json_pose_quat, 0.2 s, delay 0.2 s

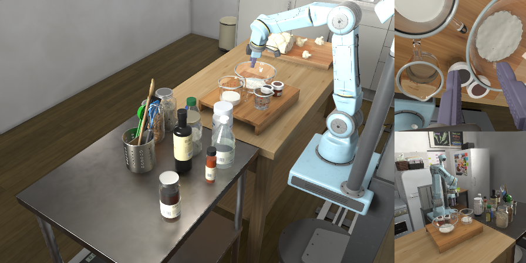R 506 -45 246, 21 -13 -97, 53 -82 23, 36. Base. Camera -128 1364 969, 45 -68 -58, -83 -55 0
{"arm": {"position": [0.506, -0.045, 0.246], "rotation": [0.094, 0.950, 0.286, 0.083], "gripper": 0.036}, "base": [0.000, 0.000, 0.000]}

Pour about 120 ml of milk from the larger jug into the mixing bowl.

{"arm": {"position": [0.526, -0.039, 0.216], "rotation": [0.135, 0.867, 0.480, 0.013], "gripper": 0.032}}
